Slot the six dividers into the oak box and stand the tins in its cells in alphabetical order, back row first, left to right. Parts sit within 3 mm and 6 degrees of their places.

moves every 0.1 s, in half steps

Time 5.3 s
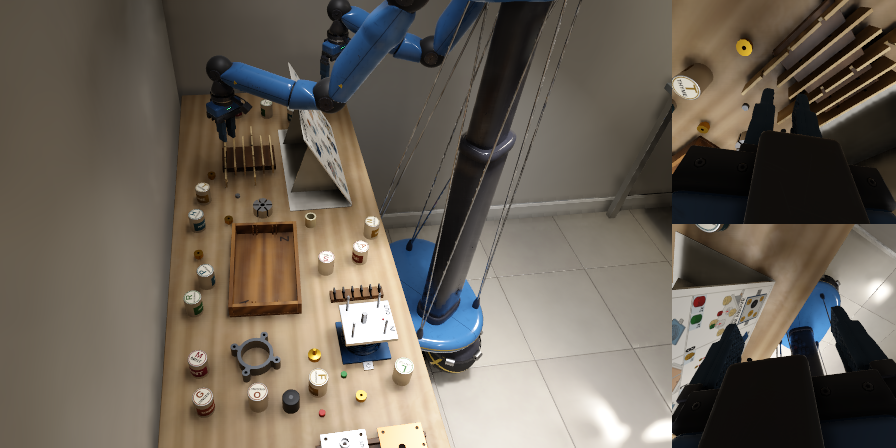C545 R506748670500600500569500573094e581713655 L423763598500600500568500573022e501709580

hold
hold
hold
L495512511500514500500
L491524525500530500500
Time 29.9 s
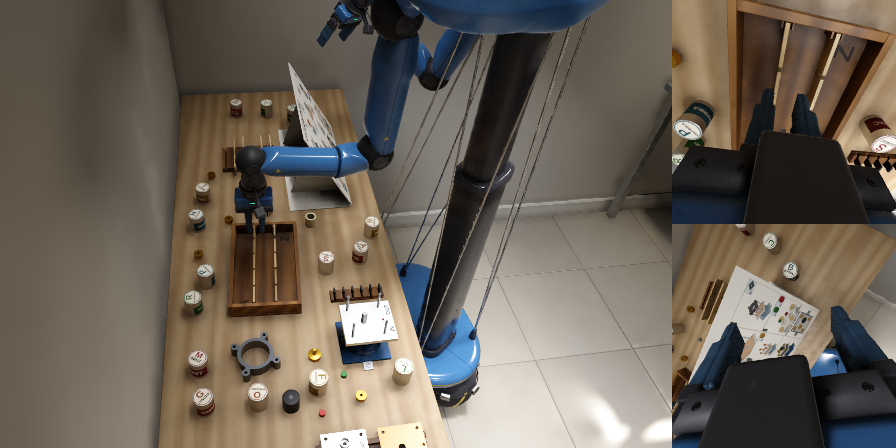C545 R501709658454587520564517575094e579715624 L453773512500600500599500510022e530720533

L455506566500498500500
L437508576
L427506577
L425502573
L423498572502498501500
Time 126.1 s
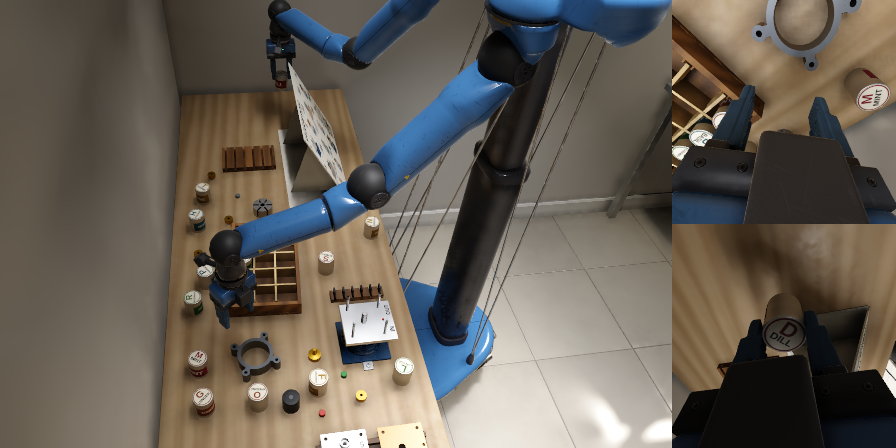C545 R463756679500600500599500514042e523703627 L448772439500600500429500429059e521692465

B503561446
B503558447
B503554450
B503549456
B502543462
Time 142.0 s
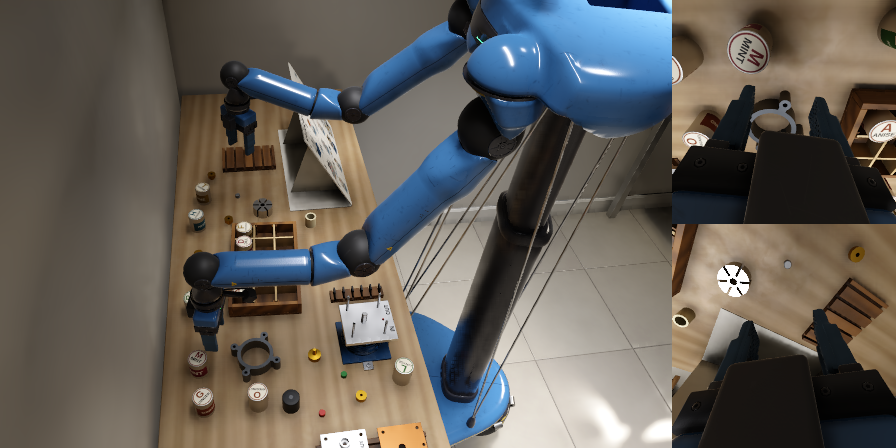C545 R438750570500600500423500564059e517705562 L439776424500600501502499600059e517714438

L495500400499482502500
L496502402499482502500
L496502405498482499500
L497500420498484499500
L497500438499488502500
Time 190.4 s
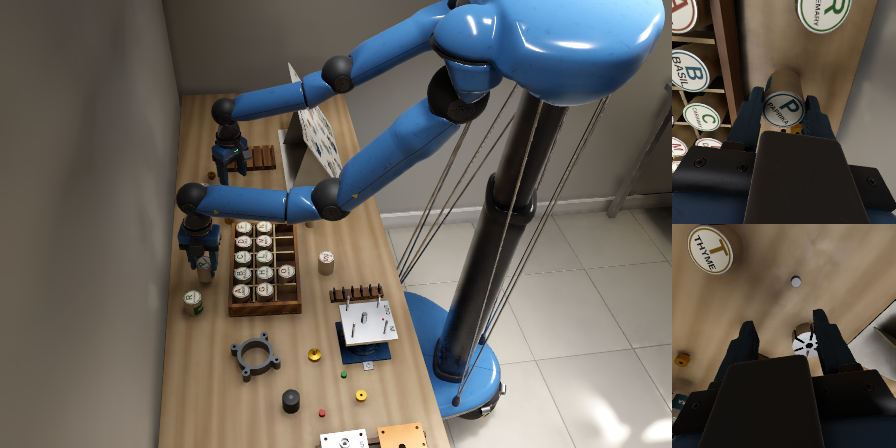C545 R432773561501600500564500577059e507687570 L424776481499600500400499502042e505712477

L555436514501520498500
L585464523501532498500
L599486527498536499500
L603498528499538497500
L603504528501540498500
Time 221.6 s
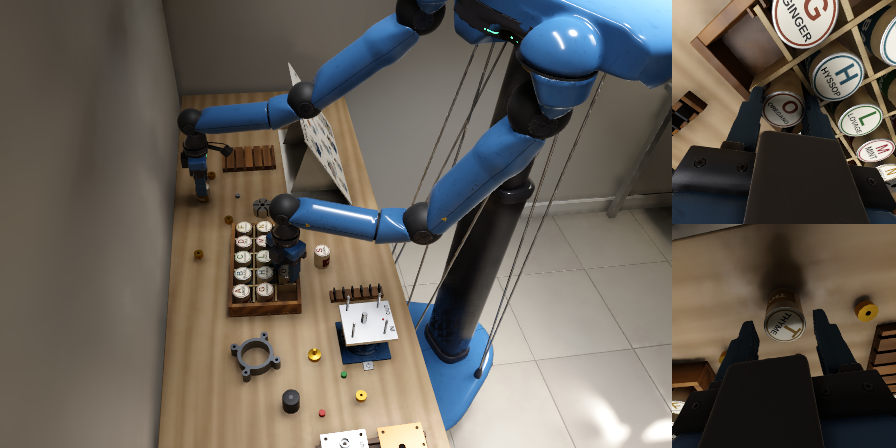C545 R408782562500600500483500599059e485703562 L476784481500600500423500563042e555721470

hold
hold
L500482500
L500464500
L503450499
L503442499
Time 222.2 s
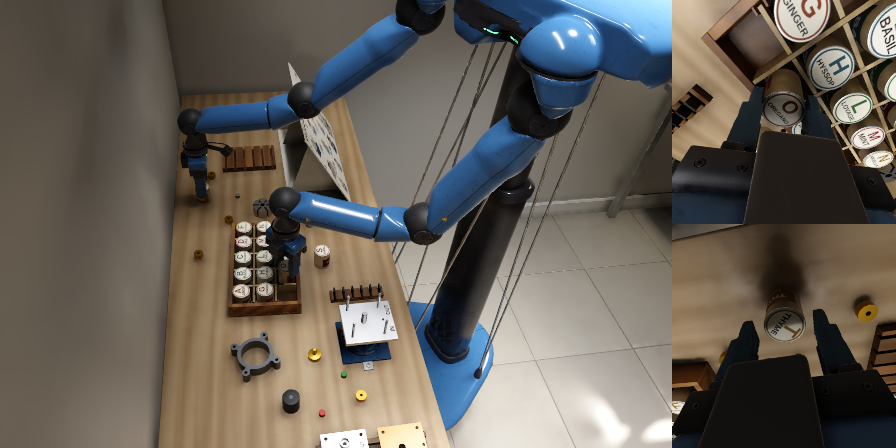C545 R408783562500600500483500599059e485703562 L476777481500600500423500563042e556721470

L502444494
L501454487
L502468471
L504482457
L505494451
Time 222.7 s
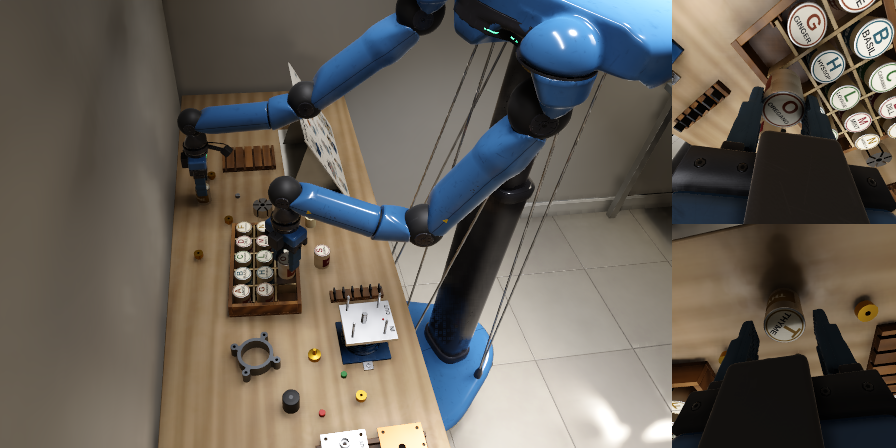C545 R408782562500600500483500599059e485703562 L477766475500600500423500563042e555721468

L506502454
L504506467
L500506481
L500504493
hold
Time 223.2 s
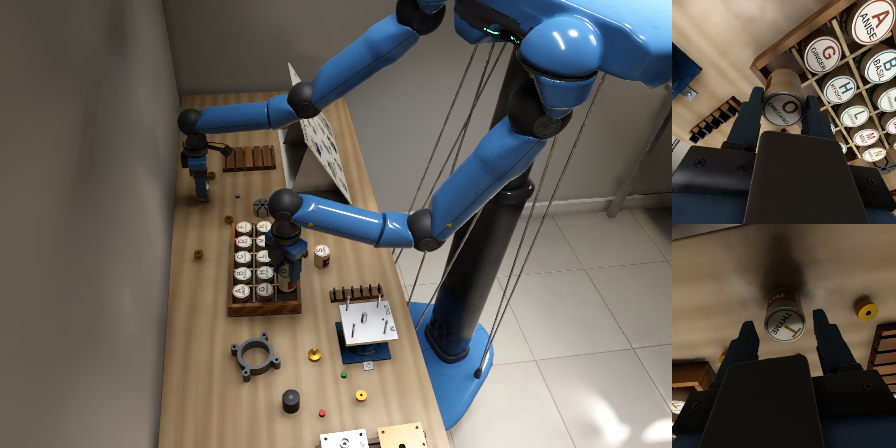C545 R408782562500600500483500599059e485703562 L478768467500600500423500563042e556722466

hold
hold
L500520500
L502542501
L502554501
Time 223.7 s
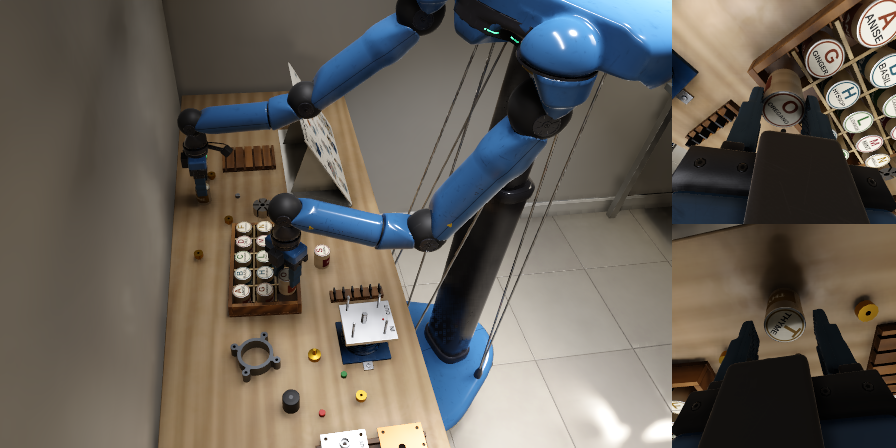C545 R408782562500600500483500599059e485703562 L478772467500600500423500563042e557722466

L500558500
L501552498
L501536498
L502516501
L502504501
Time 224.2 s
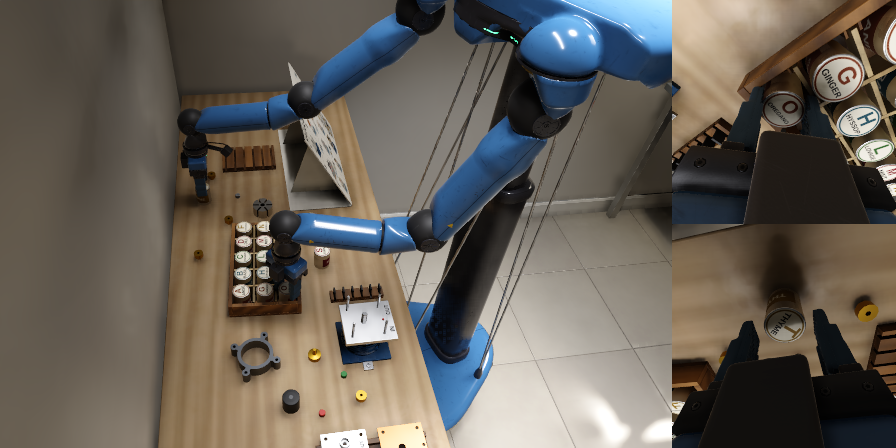C545 R408782562500600500483500599059e485703562 L478784467500600500423500563042e557722466

hold
hold
L500500500500500500517
hold
hold
hold
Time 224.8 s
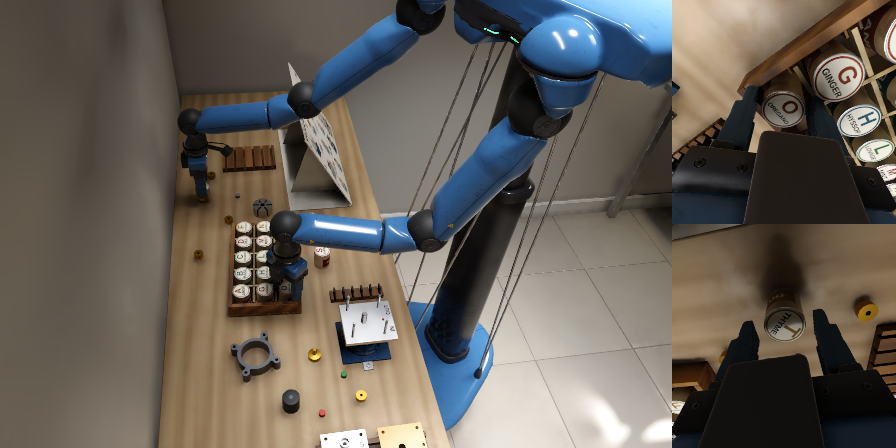C545 R408782562500600500483500599059e485703562 L478784467500600500423500563059e558722466

hold
hold
L502486501
L501460503
L498450525
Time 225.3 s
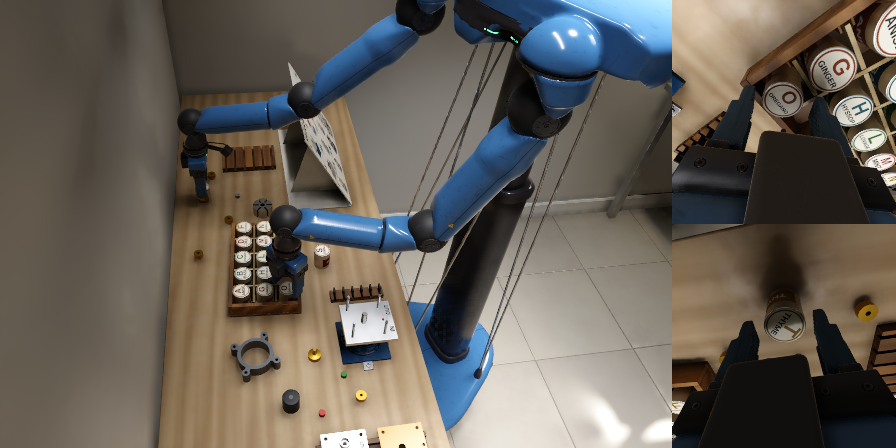C545 R408782562500600500483500599059e485703562 L478779468500600500422500563059e558723466

L495456561
L491470589
L489488600
L491500589
L495502568
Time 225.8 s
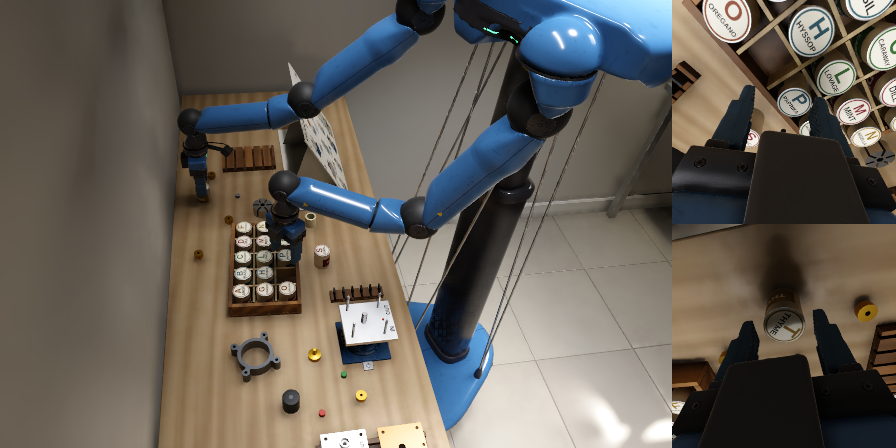C545 R408783562500600500483500599059e485703562 L475774491500600499423500563059e554720473

L496500543
hold
hold
hold
L500500500
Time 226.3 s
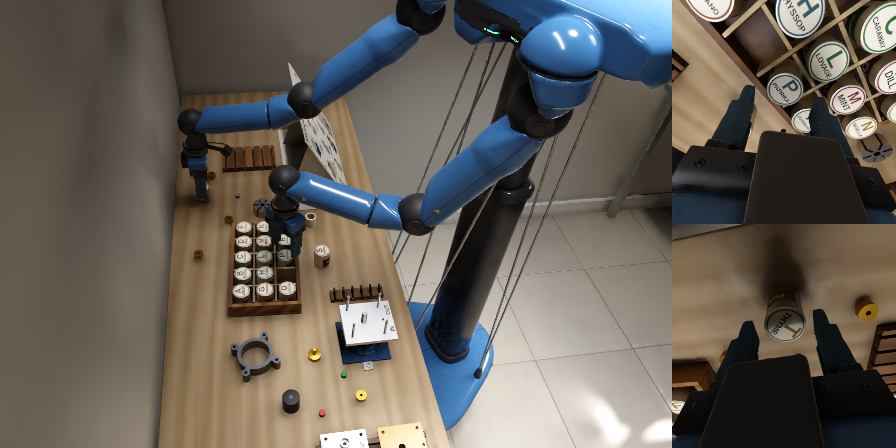C545 R408782561500600500483500599059e485703562 L475774495500600500423500563059e552719476

L499506502
L497518501
L498528499
L501536498
L500534500
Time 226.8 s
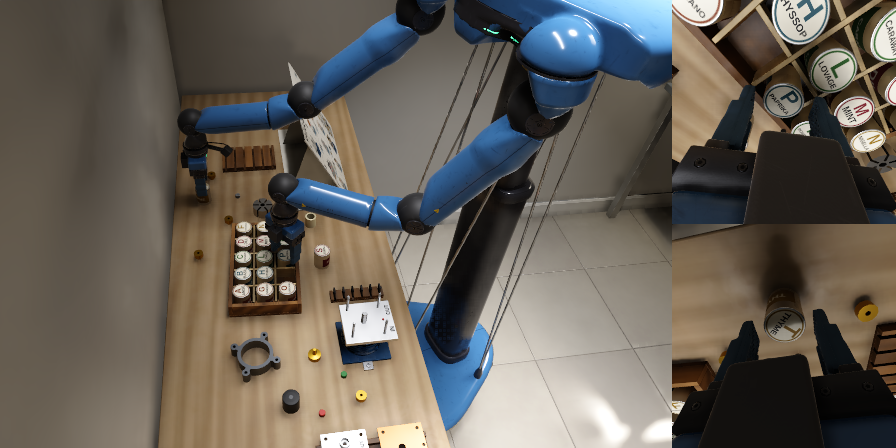C545 R408782562500600500483500599059e485703562 L475780495500600500423500563059e552719476

L500526500
L500516500
hold
hold
L500500500500500500474
hold
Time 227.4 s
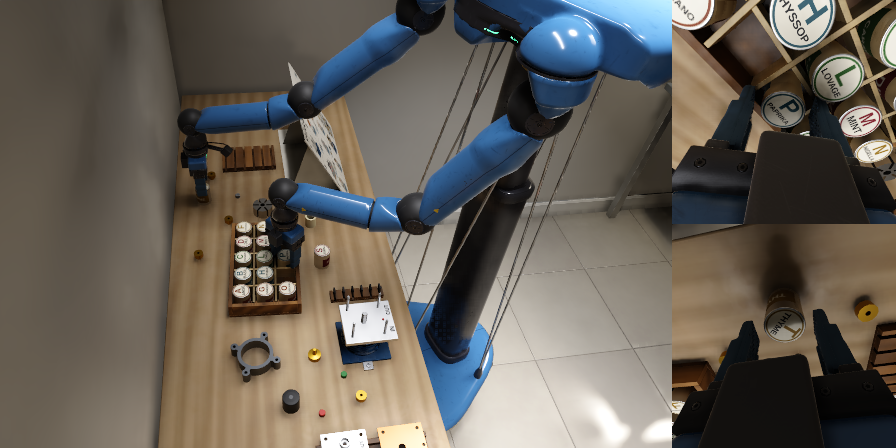C545 R408782562500600500483500599059e485703562 L475784495500600500423500563059e552719476

L500498500
hold
hold
hold
hold
hold
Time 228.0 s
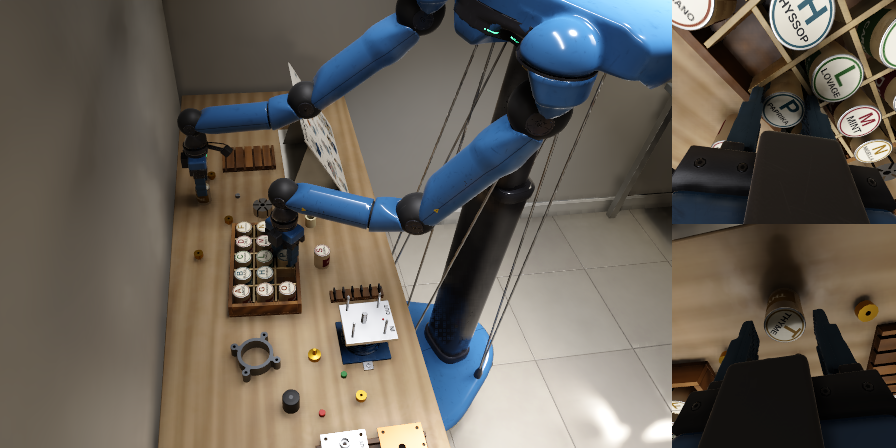C545 R408782562500600500483500599059e485703562 L474784495500600500423500563042e552719476

L502482501
L502464501
L500450500
L501442498
L502444494
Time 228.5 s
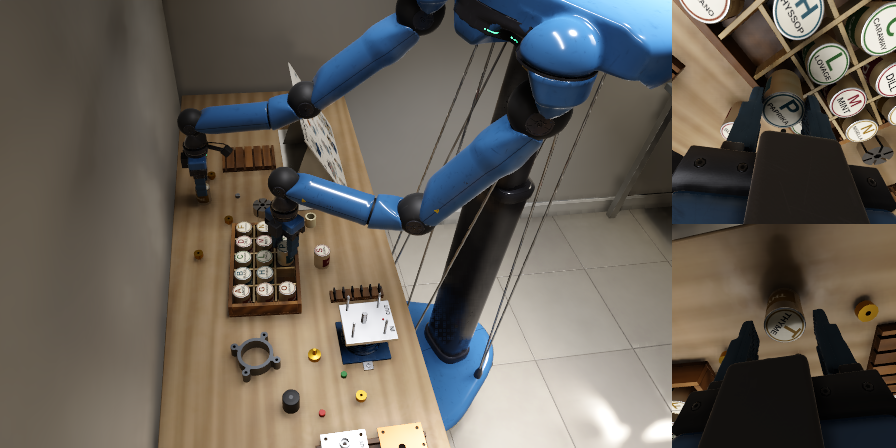C545 R408782562500600500483500599059e485703562 L475775495500600500423500563042e552719475

L501454487
L502468471
L505482456
L507494452
L506502454
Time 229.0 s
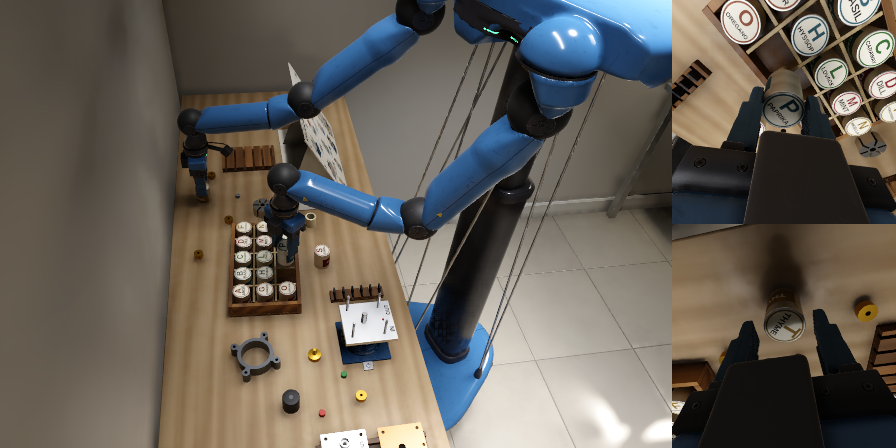C545 R408782562500600500483500599059e485703562 L475766486500600500423500563042e553720472

L505506465
L503506481
L501504491
hold
hold
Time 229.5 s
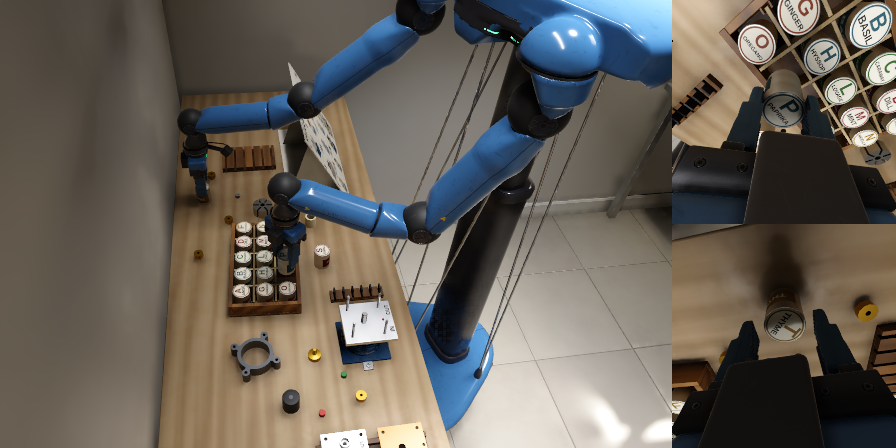C545 R408782562500600500483500599059e485703562 L476768481500600500423500563042e554721470

hold
L501520503
L501542503
L500556500
L500560500
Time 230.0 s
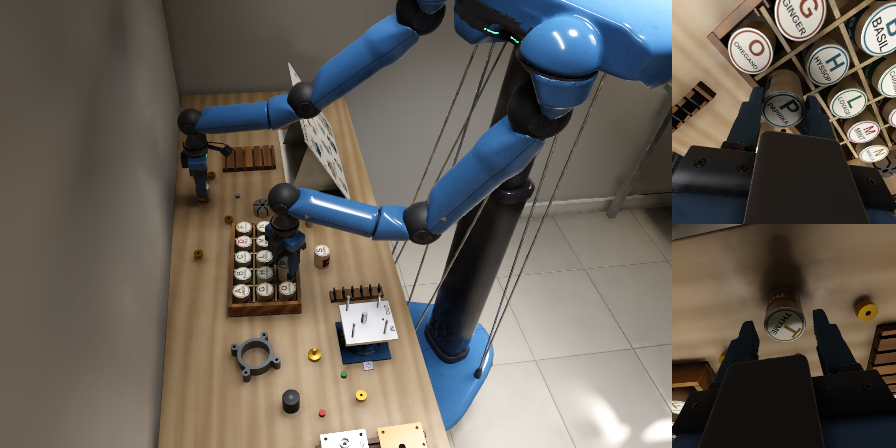C545 R408782562500600500483500599059e485703562 L476778481500600500423500563042e555721470

L500550500
L500534500
L501516498
L503504499
hold
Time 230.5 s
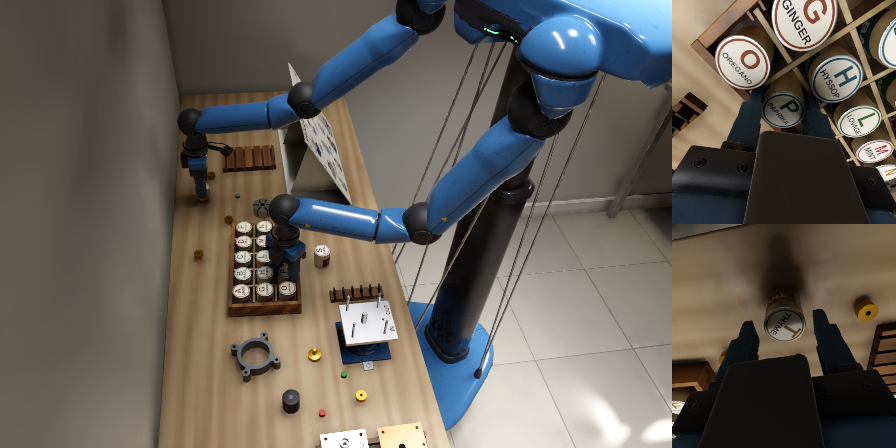C545 R408782562500600500483500599059e485703562 L476784481500600500423500563042e555721470

hold
L500500500501500498517
hold
hold
hold
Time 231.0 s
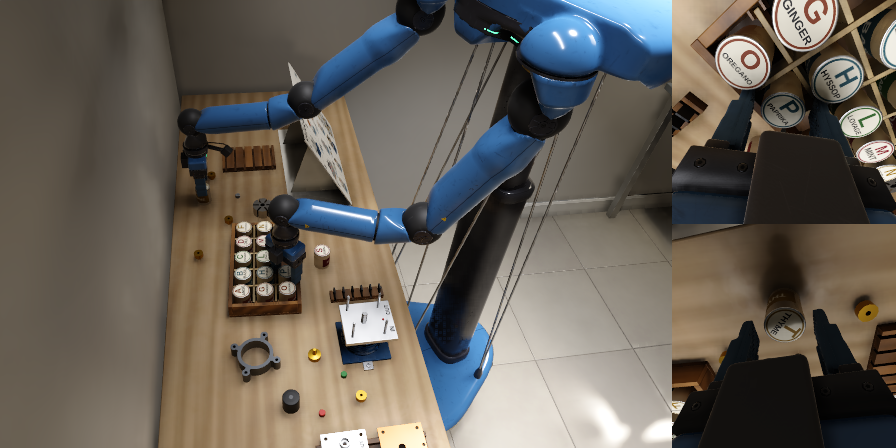C545 R408782562500600500483500599059e485703562 L476784481500600500423500563059e555721470

hold
hold
L502486501
L501460503
L498450525
L495456563
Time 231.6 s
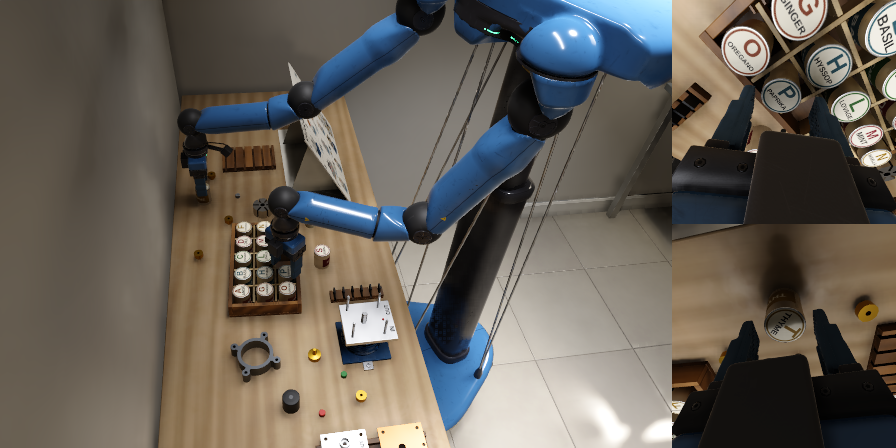C545 R408782561500600500483500599059e485703562 L476777483500600500423500563059e555721471

L491470589
L489488600
L492500590
L495502568
L496502540
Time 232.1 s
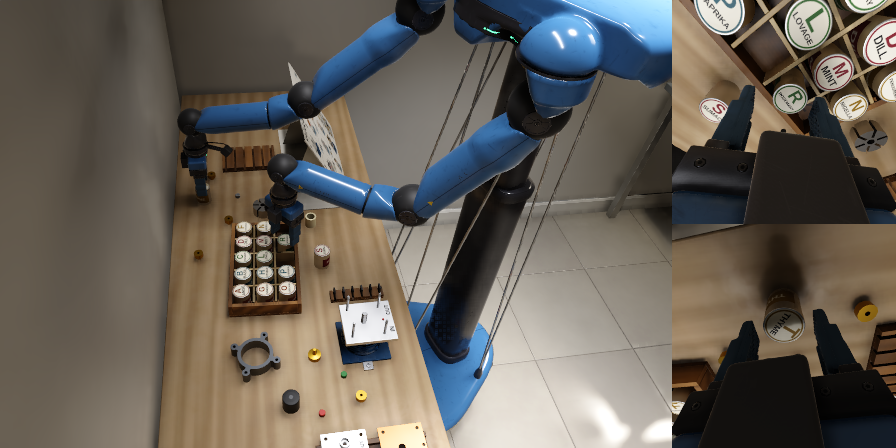C545 R408783562500600500483500599059e485703562 L474774507501600500423501563059e549716481

L499500516
hold
hold
hold
L499512502
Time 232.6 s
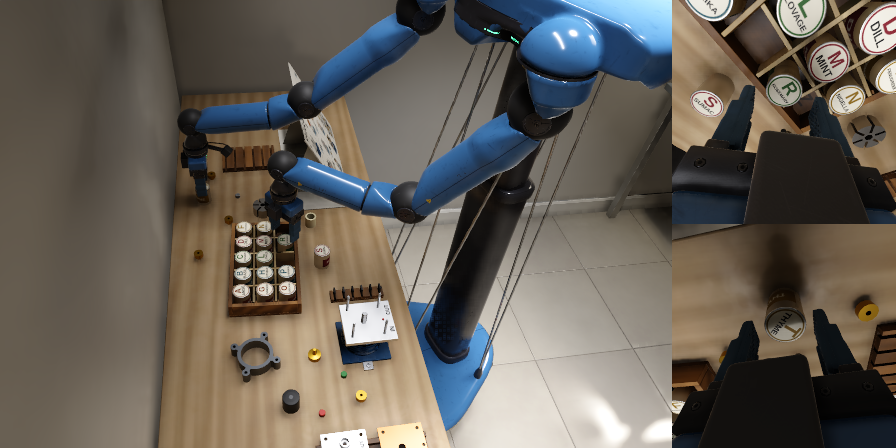C545 R408782562500600500483500599059e485703562 L473774509500600500423500563059e548716482

L501526503
L502534501
L503536499499500502500
L500530500
L502522501
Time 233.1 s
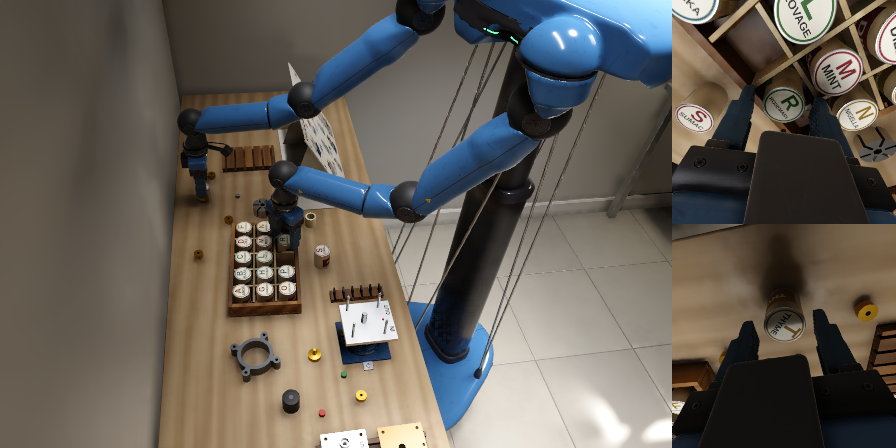C545 R408782562500600500483500599059e485703562 L473783509500600500423500563059e548716482

L500510500
hold
hold
L503498499500500500474
L503500499
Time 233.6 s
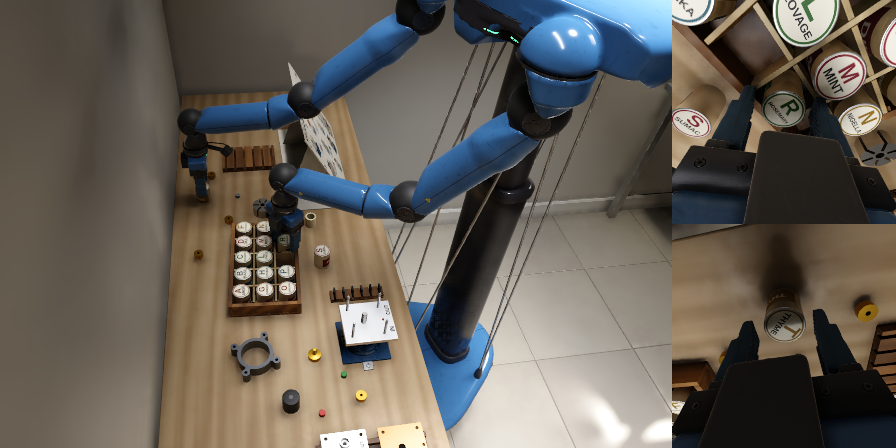C545 R408782562500600500483500599059e485703562 L474784509500600500423500563059e548716482

L500500500
hold
hold
hold
hold
hold
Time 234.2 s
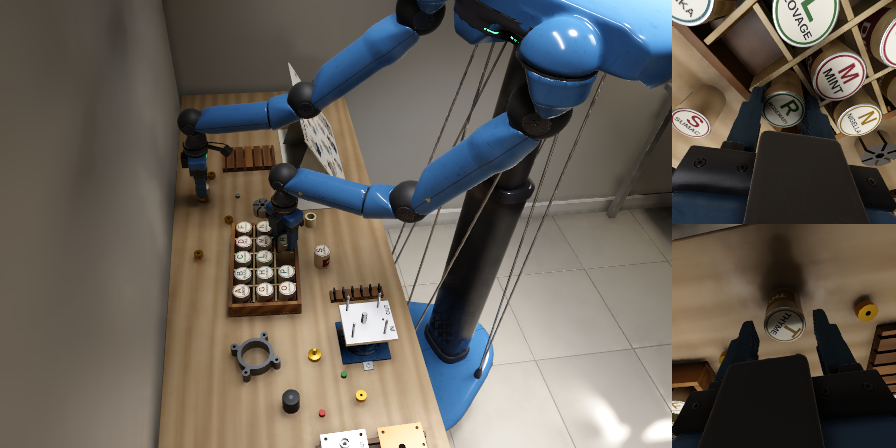C545 R408782562500600500483500599059e485703562 L473784509500600500423500563042e548716482

L500482500
L500464500
L502448501
L503442499
L502444494
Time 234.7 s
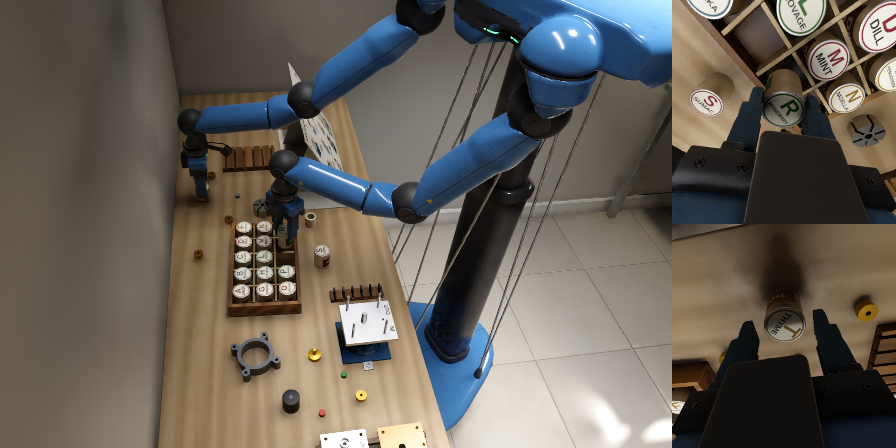C545 R408782562500600500483500599059e485703562 L474772509500600500423500563042e549716482

L500454486
L501468472
L504482457
L503494450
L505502451
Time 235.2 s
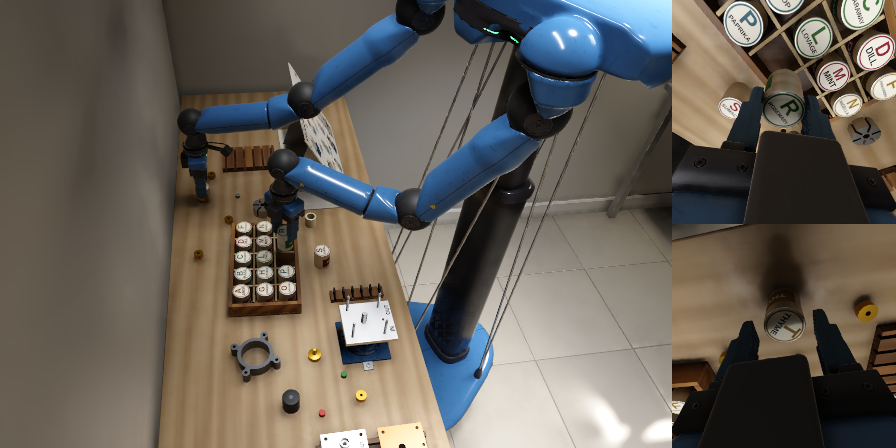C545 R408782562500600500483500599059e485703562 L474766499500600500423500563042e550718478

L505506465
L503506481
L500506493
hold
L500498500
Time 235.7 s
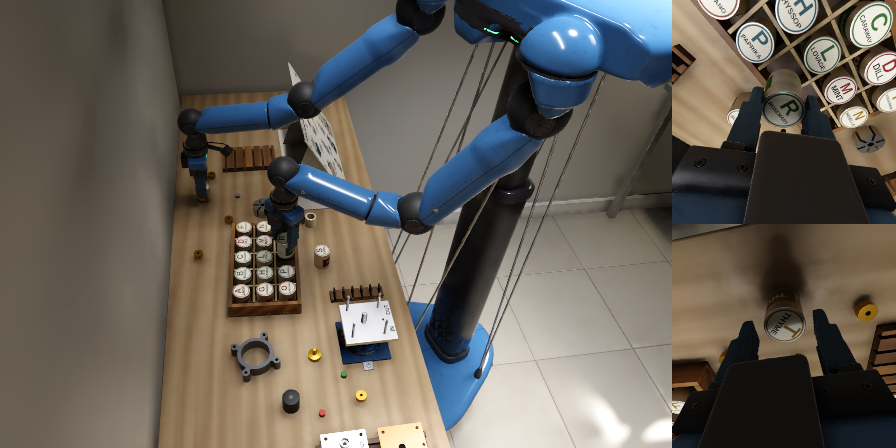C545 R408782562500600500483500599059e485703562 L475768495500600500423500563042e552719476

hold
L503502499500498500500
L503520499500494500500
L502540501500492500500
L499554502
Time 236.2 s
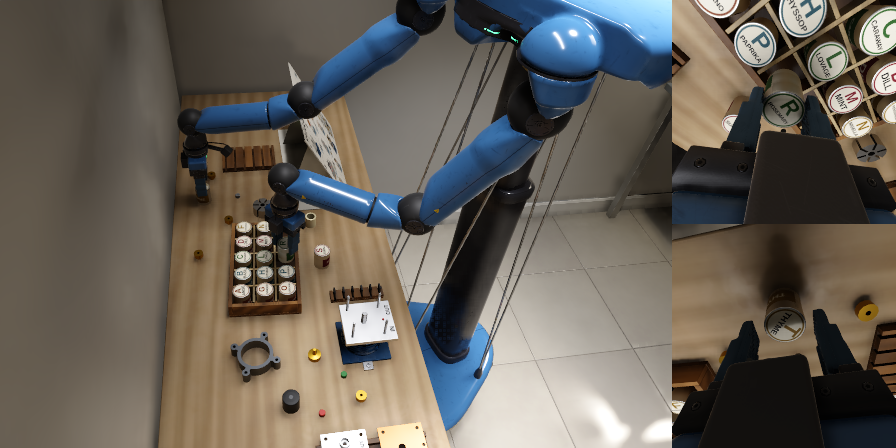C545 R408782562500600500483500599059e485703562 L475774495500600500420500560042e552719476

L500560500
L500550500
L500536500
L500516500
L501504498
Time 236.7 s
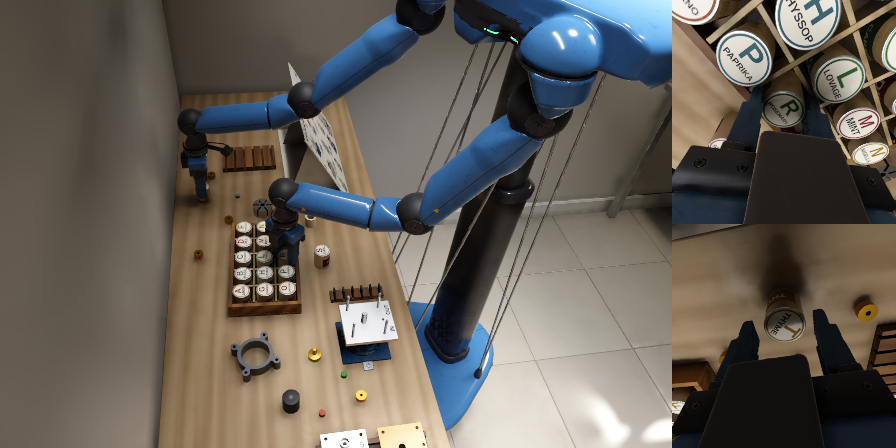C545 R408782562500600500483500599059e485703562 L475784495500600500420500560042e552719476

hold
hold
L500500500500500500517
hold
hold
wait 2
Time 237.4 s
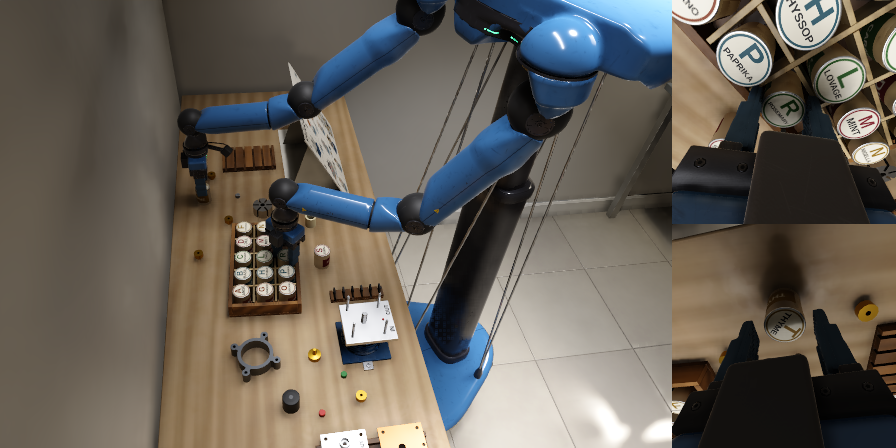C545 R408782562500600500483500599059e485703562 L475784495500600500420500560052e552719476

hold
L500496500
L503476499
L511456502
L538456510
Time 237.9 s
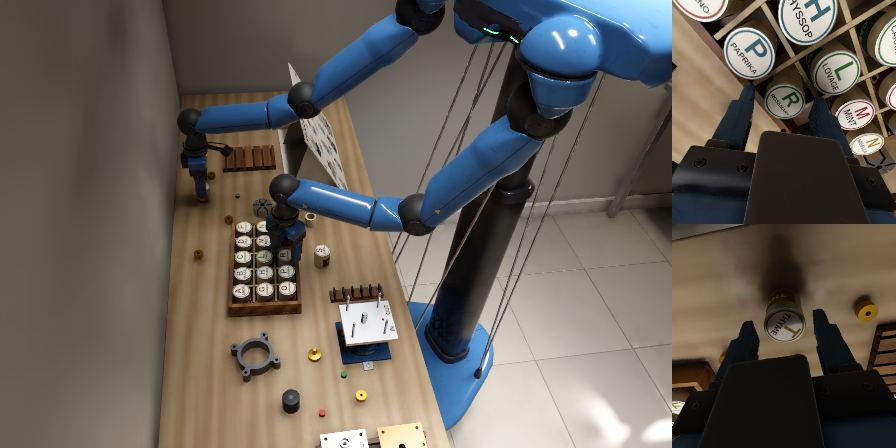C545 R408783562500600500483500599059e485703562 L475779495500600500420500560059e553720475

L573468520500504500500
L589486524
L589500524499504497500
L574508521499504497500
L552508514
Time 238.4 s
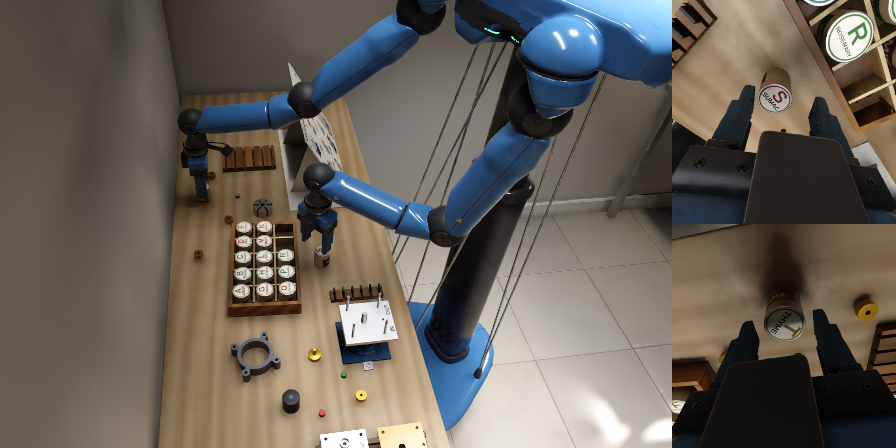C545 R408782562500600500483500599059e485703562 L496775501500600500422500563059e571727474

L527504506
hold
hold
hold
L498512503
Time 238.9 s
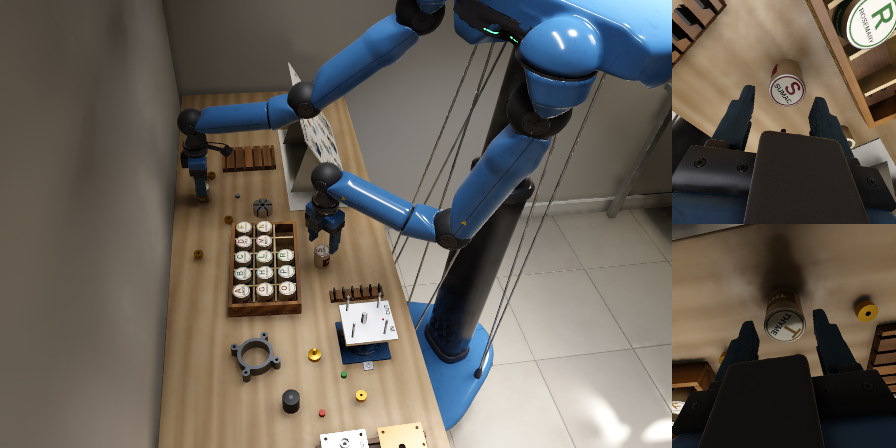C545 R408783562500600500483500599059e485703562 L500776502500600500422500563059e574728473

L497526505
L496532502
L497534501
L500530500
L500522500
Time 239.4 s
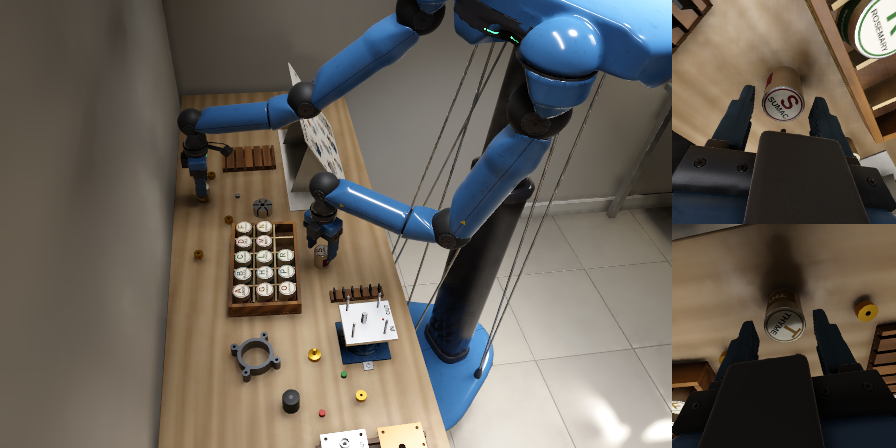C545 R408782562500600500483500599059e485703562 L499784502500600500422500563059e573727473

L501512498
hold
L502500501
L502500501500500500474
L500500500
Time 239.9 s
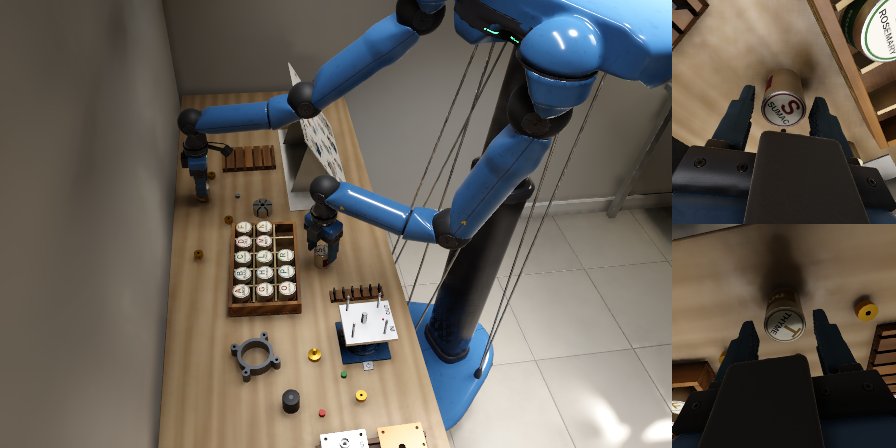C545 R408782562500600500483500599059e485703562 L499786502500600500422500563059e573727473

hold
hold
hold
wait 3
L500476500
L500452500
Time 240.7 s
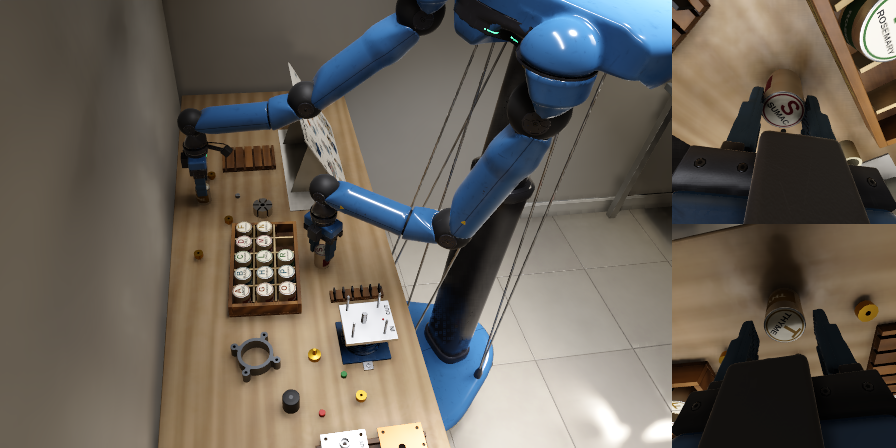C545 R408782562500600500483500599059e485703562 L499784502500600500422500563042e573727473

L494432501
L482422505500500500500
L454436513
L426460519
L414482523
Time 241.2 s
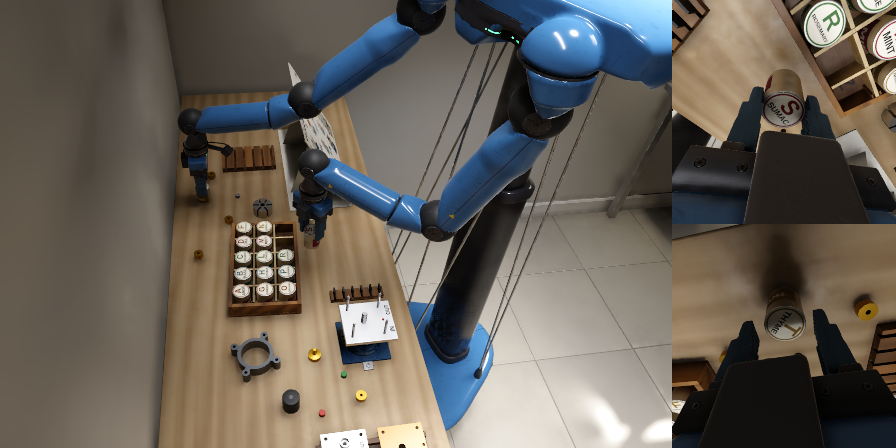C545 R408782562500600500483500599059e485703562 L489768505500600500422500563042e562724477

L417498523
L434502517
L455500511
L478500505
hold
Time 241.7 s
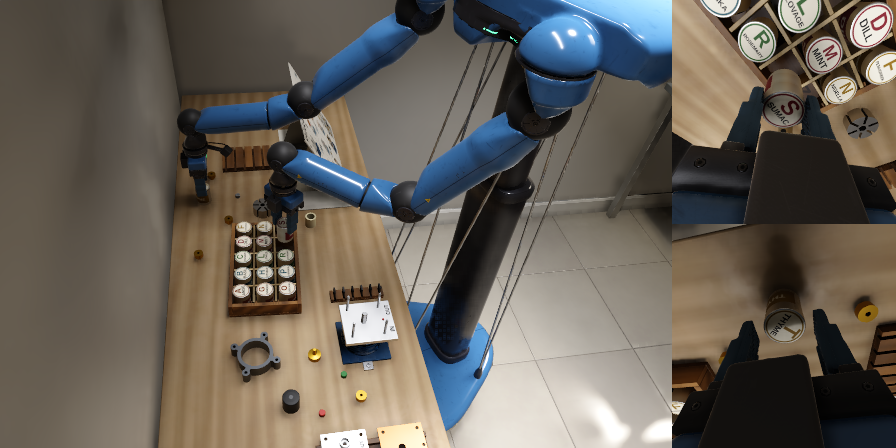C545 R408783562500600500483500599059e485703562 L473768509501600500422501563042e548716482

hold
hold
R500504500500500500474 L499520502
R499510502 L499542502
R500512500 L499556502
